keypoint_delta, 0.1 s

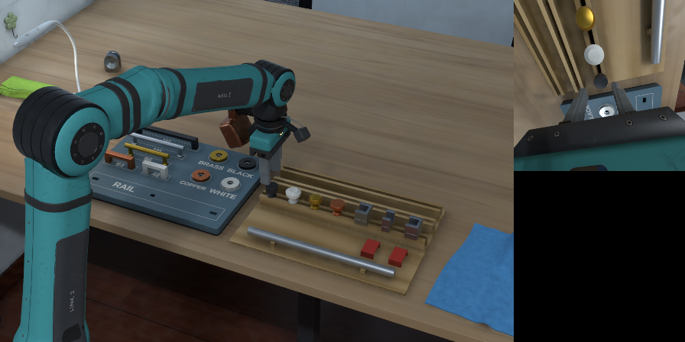R 13 1094 1528, 0 100 0, -44 0 -90, 44. Camera 1935, -1 58 81, 100 2 0

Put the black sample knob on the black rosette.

R502505495501501499501501499
